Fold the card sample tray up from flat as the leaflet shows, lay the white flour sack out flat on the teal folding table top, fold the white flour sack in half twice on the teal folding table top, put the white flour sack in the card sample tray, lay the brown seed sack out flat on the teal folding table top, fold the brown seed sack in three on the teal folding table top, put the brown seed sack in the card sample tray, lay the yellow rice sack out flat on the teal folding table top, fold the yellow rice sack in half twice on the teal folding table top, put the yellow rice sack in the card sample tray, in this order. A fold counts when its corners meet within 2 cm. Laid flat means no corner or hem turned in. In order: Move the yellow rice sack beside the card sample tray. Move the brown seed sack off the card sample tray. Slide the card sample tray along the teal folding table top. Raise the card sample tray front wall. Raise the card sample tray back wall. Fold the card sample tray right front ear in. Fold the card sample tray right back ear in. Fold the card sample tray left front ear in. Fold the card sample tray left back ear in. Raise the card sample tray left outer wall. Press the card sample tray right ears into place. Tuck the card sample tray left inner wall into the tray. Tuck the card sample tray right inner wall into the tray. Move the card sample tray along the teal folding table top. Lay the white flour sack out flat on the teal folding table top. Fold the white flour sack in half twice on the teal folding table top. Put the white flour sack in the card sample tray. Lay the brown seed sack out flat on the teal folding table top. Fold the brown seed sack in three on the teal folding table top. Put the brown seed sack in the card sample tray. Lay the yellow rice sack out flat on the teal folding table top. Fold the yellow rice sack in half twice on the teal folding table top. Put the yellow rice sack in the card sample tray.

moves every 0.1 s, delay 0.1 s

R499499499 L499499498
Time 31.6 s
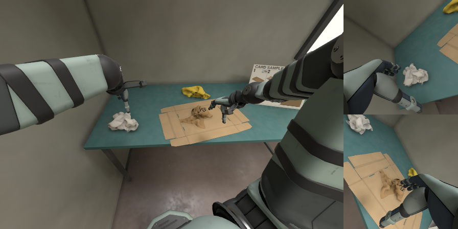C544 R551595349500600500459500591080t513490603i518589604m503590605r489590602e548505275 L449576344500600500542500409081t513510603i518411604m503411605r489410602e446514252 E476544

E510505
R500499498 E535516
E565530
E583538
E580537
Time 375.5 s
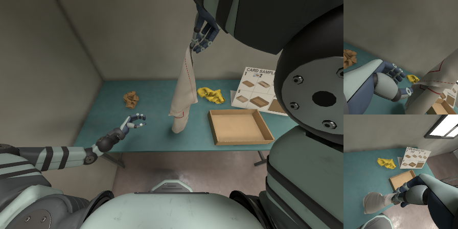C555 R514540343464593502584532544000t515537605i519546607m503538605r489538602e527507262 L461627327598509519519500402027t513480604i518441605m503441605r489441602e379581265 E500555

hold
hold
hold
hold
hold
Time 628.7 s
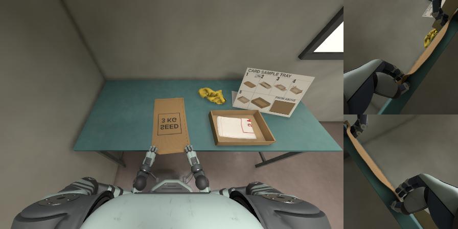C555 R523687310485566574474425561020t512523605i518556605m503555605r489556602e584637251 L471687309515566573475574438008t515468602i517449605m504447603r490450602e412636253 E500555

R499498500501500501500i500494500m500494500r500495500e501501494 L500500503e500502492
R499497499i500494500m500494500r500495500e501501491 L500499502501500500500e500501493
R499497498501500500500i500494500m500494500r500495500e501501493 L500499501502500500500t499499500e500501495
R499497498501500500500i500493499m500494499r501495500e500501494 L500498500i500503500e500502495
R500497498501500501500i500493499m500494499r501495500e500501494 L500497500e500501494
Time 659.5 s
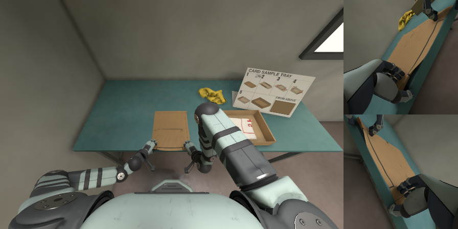C555 R522685312492595529464470588038t512515605i517565606m504566605r489565602e529582306 L468686311509595528465530411038t513486604i518435605m503435605r489435603e393620256 E500555

R501504497515500505500e495527491 L499504497516499496500
R501502498507500503500
Ri500499500m499498500
Ri500498500
Rt500501500i500499500m500498500r500499500 Li500501500r500501500
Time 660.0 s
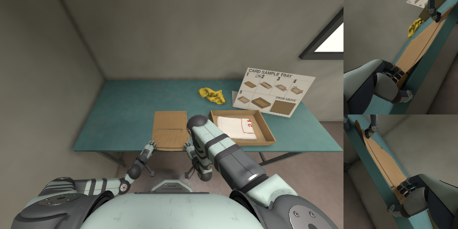C555 R522686311487588546467453581039t512514605i517566606m503566606r489565602e523594301 L467687311513588545467547418039t513486604i518435605m503435605r489435603e396625251 E500555

R500500498503501500500t500504500i500496500m500495500r500496500 L501500498504499499500i500504500m500504500r500505500
R500501496508501501500t500505500i500494500m500494500r500495500e508513499 L501501496509499498500i500505500m500505500r500506500
R500501495511501502500t500505500i500494500m500494500r500495500e511518498 L502501495511498498500i500505500m500505500r500506500
R500501494511502503500t500504500i500493499m500494499r500495500e511520496 L502501495511498498500i500506500m500505500r500504500
R500502495511502503500t500501500i500497499m500498499r500496500e511520495 L501502494511498498500t500499500i500503500m500503500
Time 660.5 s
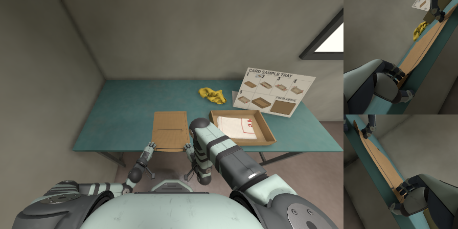C555 R521686310486582556469443576029t513519605i517561606m503561606r489560602e526598300 L468687310514581556471558424034t513486604i518440606m503439605r489441603e399628248 E500555

R500502495512502502500t501512497i500491498m500495498r500494500e511520494 L501502495512498498500t501486498i500508498m500504499r500503500
R499501496510502502500t500501500i500497500m500497500r500499500e511517495 L501502495512498498500t500498500i500503499r500501500
R500501498t500506499i500497500m500498500r500499500e509509498 L501501495511498498500t500498501i500502500m500503500
R501501499502500501500t499496501i500501500m500501501 L501501496508498499500t500495500i500504500m500502500r500502500
Rt500500501i500498500m500499500 Lt500492499i500505499r500504500
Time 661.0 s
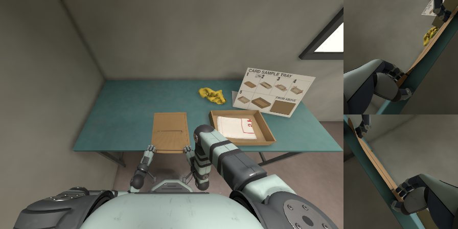C555 R521687309485571569473430567019t513525604i518557605m503557605r489556602e531607298 L468687308515567573475574437026t513481605i518443605m504443605r489444603e407635244 E500555

Rt501505499i500494499m500497499r500496500 Lt500499500i500501500m500501500r500503500
Rt501511497i500492498m500496499 Lt499501500r500497500
Rt501507498i500494499r500496500
Rt500501500i500496499
Rt499497501i500497500
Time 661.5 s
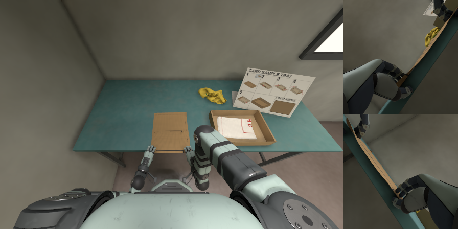C555 R521687309485570569474430566011t514531603i518556605m503555605r489552603e531607298 L468687308514566574476575438022t513478604i518443606m504444605r489443603e409636243 E500555

Rt499496501r500498500 Li500501500r500501500
R500500498499500499500t500502499i500494499m500497500 Lt500497500i500505500m500504500r500505500
R500500498498500499500t500505499 L501499499501500500500t500496500i500506500m500505500r500506500
R500499498498500499500t501507498i500493498m501497499r500498499 L501498499t500496500i500507499m500506499r500506500e500501494
R500499497498500499500t501506498i500493498m501497499r500498499 L501499498t500501500i500508499m500506499r500506499e500501492
R500499497498500499500t501505498i499493498m500497499 L501499498501501500500i500508499m500506499r500506499e500501494
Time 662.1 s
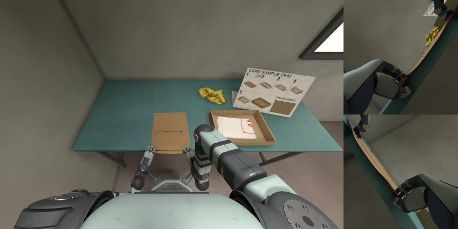C555 R521686309486572568473431567007t513533602i518553605m503553604r489550602e531606299 L468687308514565574476575439018t513477605i518447606m504447606r489449603e408636242 E500555

R500499497t500506498i499493498m500497499 L502499498m500506500r500506500
R500498497499500499500t500506498i499492498 L502500498501500500500i500506499m500506500r500505500
R500498497498500498500t501507498i500492498r500499500 L502500497i500502499m500506499r500505500
R501498497t501508497i500491497m500497499 L501500497m500507499r500506500
Rt501508497i500490497m500496499r500498500 L501500497t500494499i499505499m500503498r500503500
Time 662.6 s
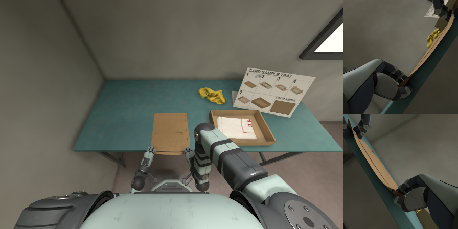C555 R521685308488574566471433569001t514537601i517551605m504550604r489548602e531605299 L469686308515564576476576440014t513478604i518451606m503452606r489457603e409636240 E500555

R501499498t501509496 L501499497t502480494i499512496m500507496e499500494
R500498498t501510496i499489497m500496499 L500499497t500497500i500503500m500502499r501504499e499500492
R500498498t501511495i499489496m500496499r500499500 L500499497t500499501e499499494
R501498499t501512495i499488496m500496499r500499500e495498499 L500499498t500496499i499504498m501502499r500501499
Rt502514493i500487495m500495498r500498500e494498499 L500499498t500492498i499506498m501504499r500501499
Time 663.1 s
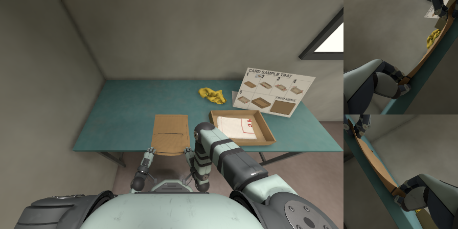C555 R521684307488574566471434569000t513538601i517549605m503548604r489546602e531604300 L469685307515564575476576440005t513472604i518454606m503455605r489460603e408636238 E500555

Rt502515493i500486495 Lt501492498i499507498
Rt502516492i500485494m501495498 Lt501492498m500504499r500501500
Rt502517491i499485494m501495498 Lt501490497i500508497m500505498
Rt502519490i498484493m500494497r500499500 Lt501488496i500509497m500506498
Rt502519490 Lt501487495m500506497
R500500500t502520489i498483492m500493497 Lt501486495i499510496
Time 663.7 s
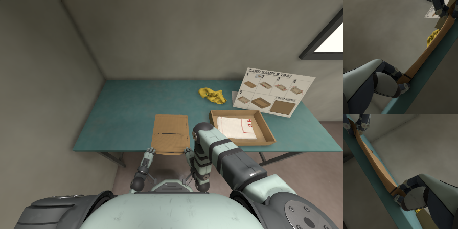C555 R521684307488574566471434569000t514538601i518549605m503546604r489544602e530604299 L469685306515564576476576440001t513470604i518456606m504456606r489461602e408636237 E500555

Rt503521488i499482492 Lt501485495i499511496m500507497
R501500500t503522487i497481491m501493497r500499500 Lt501484494
Rt502522487i493483493m501492497 Lt501482493i498512495m501508496
Rt502522486i493483492 Lt501481492i497513494m501508496
Rt503523486i497479490m501492496 L500501499500500500500t501480492i498514494m501509496
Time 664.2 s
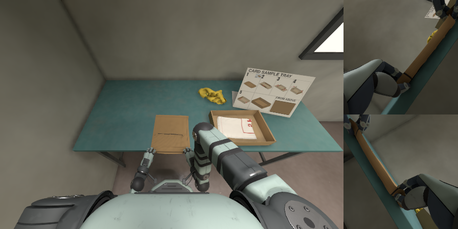C555 R520684307488574566471434569000t514541601i518550606m503546604r489543602e530604299 L469685306515564576476577440000t514469604i518456606m503456606r489461602e408636237 E500555

Rt504524485i499477489m501491496r500499500 L500501500t502479491i500515494
Rt504525484i499476489 Lt502478490i502516493
Rt504525483i499475488m501490495 Lt503476489m501510495
Rt504526482m501489495 Lt502475488i500517492r500501500
Rt504527481i498474487r500499500 Lt501474488
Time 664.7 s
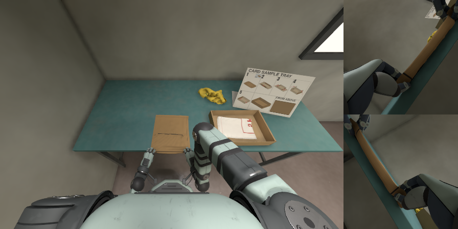C555 R520684307488574566471434569000t514541601i518550606m503546604r489542602e530604299 L469685307515563576476577441000t515468604i518457606m502458605r489461602e408636237 E500555

Rt505528480i498473486 Lt501473487i498518491m503509495
Rt505529479m502489494 Lt501473486i497519491m503510495
Ri498472486m502488494 Lt502472485
Rt505530478i497472485e509500503 Lt502471485i497520490m502511494
R500500500e515501504 Lt502469483i497521489m503512494
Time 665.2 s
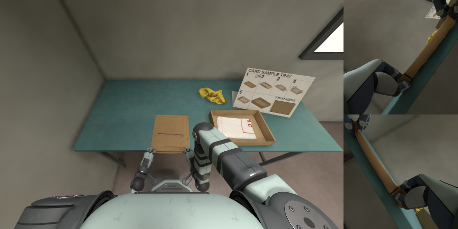C555 R521684307488574566471434569000t514541601i519550606m504545605r489541602e530604300 L469684307515563576476577441000t515468604i518458606m502459606r489462602e408636238 E500555

Re515502503 Lt502468483
Lt502467482i497522488
Lt503466481i497523488m503513493
Lt503465480i497524487
Lt503464478i497524486m503514492
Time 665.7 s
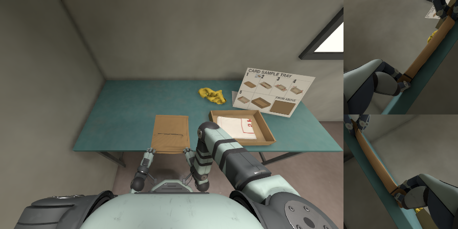C555 R520684308488574566471434569000t515541601i519550606m504546605r489541602e535605301 L469684307515563576476577441000t515468604i518458605m502459606r489462602e408636238 E500555

Li497525486
Lt504463476i496525485
Lt504462476i496526485m502515492
Lt504461474i496526484m502516491
R500496500497500499500 L501499499498500500500i496527484
R500490500491500496500 L501494499496500501500t504460472
R501484502486500494500 L501488501495500502500t505459472i495528483m502516490
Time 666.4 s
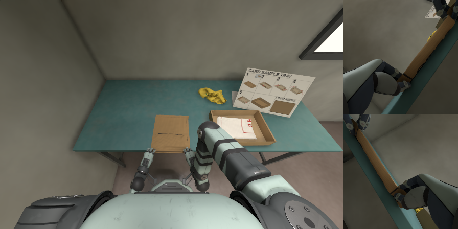C555 R520684307488575565471435570000t515541601i519550606m504546605r489541602e535603301 L469684307515564575476576440000t515468605i518458606m503459606r489462602e407636238 E500555

R500481505484500494500 L500484503495501502500t505459471
R500478511483499495500 L501479511493502501500
R501473522481497495500 L502474523491503501500i495529482
R502471530480497496500r500499500 L502470533490504501500
R504472534481499496500e466422485 L502470537488504501500e481477527
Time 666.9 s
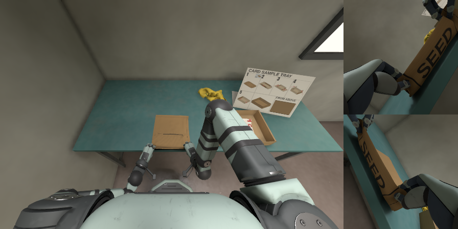C555 R520673313496592539464463585000t515542601i519550606m504546605r489541602e538576309 L469675312515573566472568432000t516467604i519457606m504464604r489462602e399630243 E500555

R504474536482501496500e489434484 L502472538485502501500e485477529
R502476537482504498500e524448491 L504474539481500502500e489476536
R502482536483505500500i496471485e532465495 L506479538480498503500t504460472e494474539
R504489532487505501500 L505487534482497503500m501509494e498473539
R502495527490504501500m500487493 L503494530484497502500e503475538
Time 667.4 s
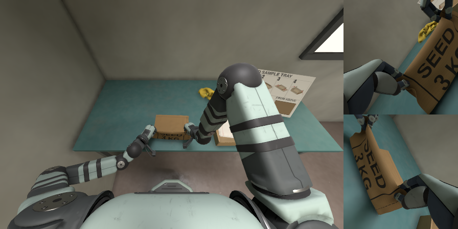C555 R521660332501600506466495594000t515542601i519550606m504546605r489540602e538544303 L470662332513590541470543415000t516465603i519456606m504466603r489462602e393617261 E500555

R501500525491504502500 L501498529484497501500e510478538
R501504524492505503500 L500503529482497500500e519480541
R502509525493506504500 L501508530479496500500e527484542
R503512526493506504500 L502511530477496501500
R503513527493505504500 L503513531476496501500
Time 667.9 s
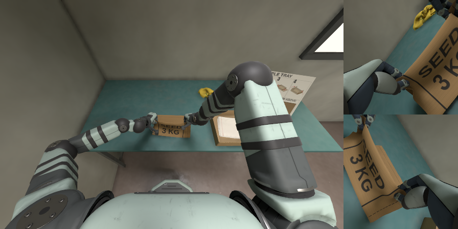C555 R522661346496599489474510596000t515541601i520550606m504545605r489540602e544546304 L470663348510599511476513404000t515464603i519456606m504465603r489462602e400606282 E500555

R502514526494505504500 L503515529477496500500
R502516524493506503500 L502516525482495500500e543486529
R501518521493506502500 L501519521488495501500t504464474
R500519518493505501500 L499520519491495501500
R500518515493505500500 L500519516493495500500
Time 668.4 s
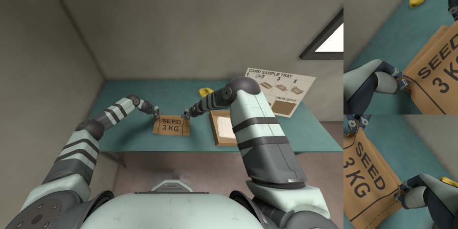C555 R522670359489596476484522596000t515541601i520550606m504545605r489540602e546560308 L471671362512596475485477404000t516463603i519455606m504465603r489462602e421600298 E500555

R501513510495503500500 L500514512495496500500t504463473
R500508505497502500500 L500508506497498500500
R500504503498502500500 L500505502498499500500
R500504503498502500500 L503514496497498500500e532496504
R500505504498502500500 L502518496496498500500e542494503
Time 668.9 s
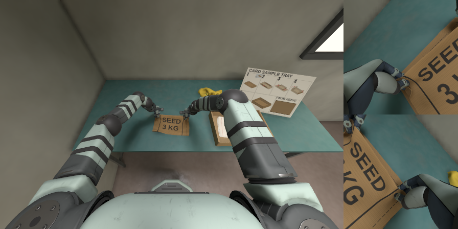C555 R522677364487594468489531594000t515541601i520550606m504545605r489540602e545571309 L471678368514593467490468406000t516463603i519455606m504465603r489462602e438598302 E500555

R501506504498501500500 L498504504e543496500
R501504503499501500500 L496491509501499501500
L498492504
R499499498500500500500
L498498495500500500500
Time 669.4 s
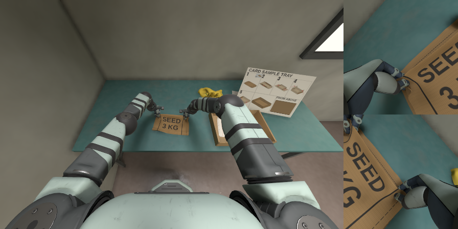C555 R522679366486593465492534594000t515541601i520550606m504545605r489540602e545576309 L470681370515592465492465406000t516463603i519455606m504465603r489462602e452596303 E500555

L499498495
hold
hold
hold
hold
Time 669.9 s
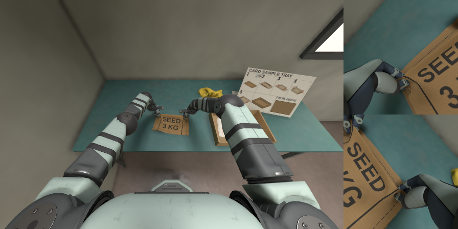C555 R522679366486593465491534594000t515541601i520550606m504545605r489540602e545576309 L471681371515592465492465407000t516463603i519455606m504465603r489462602e453596303 E500555

R500498498
hold
hold
L499499496
R500499501500501500500 L499500496502500500500
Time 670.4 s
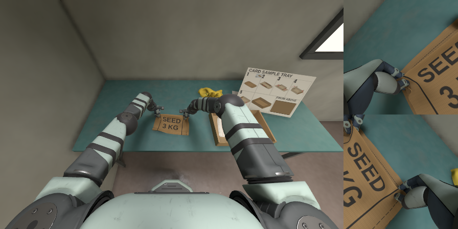C555 R522679366486593465491534594000t515541601i520550606m504545605r489540602e545575309 L471681371515592465492465407000t516463603i519455606m504465603r489462602e453596303 E500555

R500498504 L500497498504500499500
R499498506500501500500 L499495500505500499500
R499499506500502500500 L499496500505500499500
R500500505500502500500 L500497500504500499500
R501499505 L500497500504500500500
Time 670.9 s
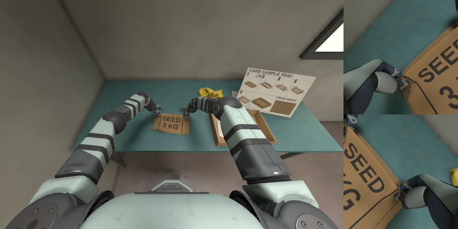C555 R522679369485592465494535594000t515541601i520550606m504545605r489540602e545578309 L471680372515594471492472404000t516463603i519455606m504465603r489462602e442595304 E500555

R501498502500501500500 L501497499503500500500
R500498500
hold
hold
hold
R501499498
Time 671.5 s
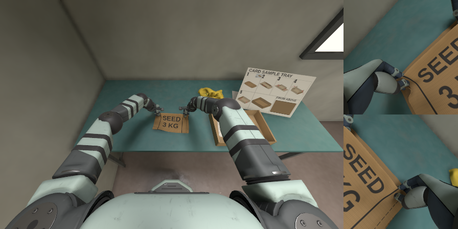C555 R522679370485592465495535594000t515541601i520550606m504545605r489540602e544580308 L471680372515595474492475404000t516463603i519455606m504465603r489462602e438595304 E500555

L499499497
L499498496
hold
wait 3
Rt504526482i496475487m500490494r500503501 Lt503467478i495527485m501506496r500497501
Rt500506496i498491495m499503498r499512502 Lt499488493i498508496m499490501r499489501
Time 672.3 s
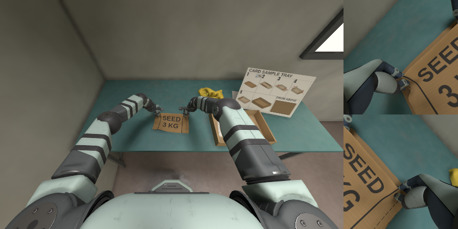C555 R522679370485592465495535594000t515541601i520550606m504545605r489540602e545580308 L470680372515595474492475404000t516463603i519455606m504465603r489462602e437595304 E500555

R500498499t498479503i498511499m500514500r499521501 L500498498t497515501i499486500m499471504r499478501
Rt498469503i499518499m500517500r500521500 Lt497526501i499480500m499470503r499474500
Rt499466503i498520499m501519500r501513499 Lt497530501i498478498m501476500r500481499
Rt499482501i499511500m500512500r501510499 Lt499518500i499486498m501488498r502489499
Rt500494500i500503500m500506500 Lt500506500i499495499m501495500
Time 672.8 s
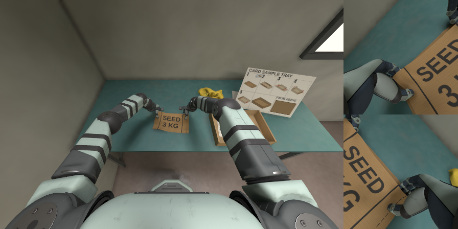C555 R522678371485592465495535594042t513512604i518568605m504565605r489564603e545580308 L470679372516595474492475404041t513488604i518434606m503435605r488434603e437595304 E500555

Rt500501500
Ri500499500
Lt500499500
R500498498 L500498497
hold
R500498498 L500497498
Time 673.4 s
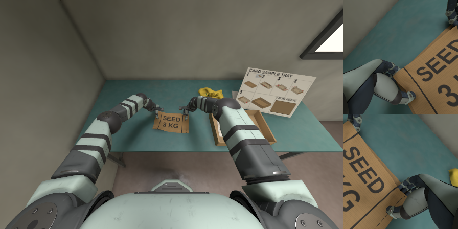C555 R522678371485592465495535594045t513511604i517569605m503568605r489569602e544580308 L471679372516595474492475404046t513490604i517432605m504432606r490431602e437595304 E500555

R501498498
R505494498 L495495498
R513489498 L487489498
R518485498 L481484498
R519484498 L481483497
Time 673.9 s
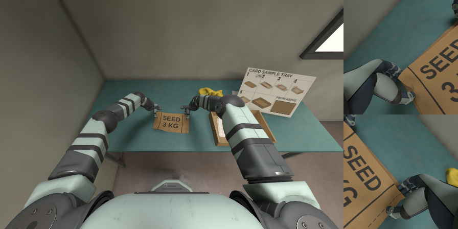C555 R526675370485593465495534594045t513511604i517569605m503568605r489569602e546576309 L467676372515595474492475403046t513490604i517432605m504432606r490431602e434593303 E500555

R519479498 L481480497
R520472499 L481472499
R518468496501499501500 L483468495501501500500
R517468490504497501500 L484468489503503499500
R516472481509493502500 L485472481507506498500
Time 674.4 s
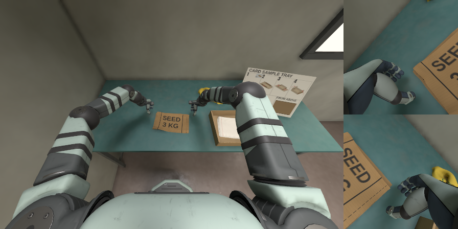C555 R536662369484593467494533594045t513511604i517569605m503568605r489569602e553563308 L457663371515596475491477403046t513490604i517432605m504432606r490431602e420586302 E500555

R514476471514489504500 L486477472511510497500e450499473
R512479464517486505500 L487480465513513496500
R512481462518485505500 L488481463514513496500
R513483462518485505500 L488482463514514495500
R513483463518486505500 L489483463514514495500
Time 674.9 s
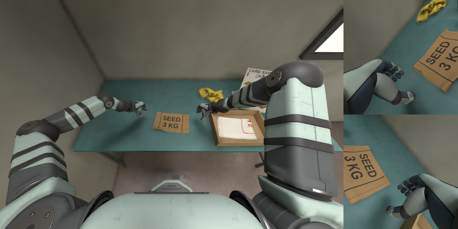C555 R543651354483598491470503595045t513511604i517569605m503568605r489569602e567543302 L450652356518598494470500405046t513490604i517432605m504432606r490431602e394583286 E500555

R510486472515489504500 L491487471511511497500
R504493486 L496493486505505498500
L500499497501501499500
hold
hold
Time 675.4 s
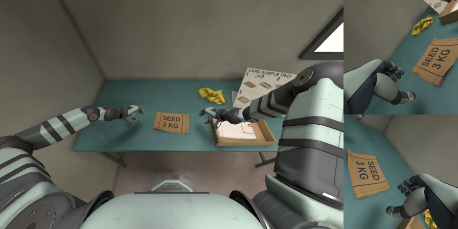C555 R546646346479598505458486590045t513511604i517569605m503568605r489569602e578540298 L447647347521598505459513410046t513490604i517432605m504432606r490431602e382582272 E500555

hold
hold
hold
R501499499
hold
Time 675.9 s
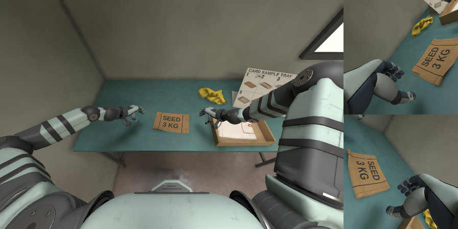C555 R546646346479598505458487590045t513511604i517569605m503568605r489569602e578540297 L447647347521598505459513410046t513490604i517432605m504432606r490431602e382582272 E500555

R501500499
hold
hold
Re516505494
R500499499e531509488
R500499499501499500500e534512486
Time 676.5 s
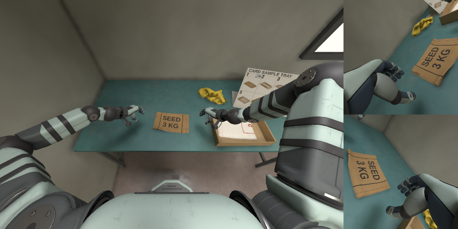C555 R547646345479598505458487590045t513511604i517569605m503568605r489569602e581541296 L447647347522598504459513410046t513490604i517432605m504432606r490431602e383582272 E500555

Re531515487
R500499499e530518486
R499498499e528520486
Re525522487
R499499499e522523488
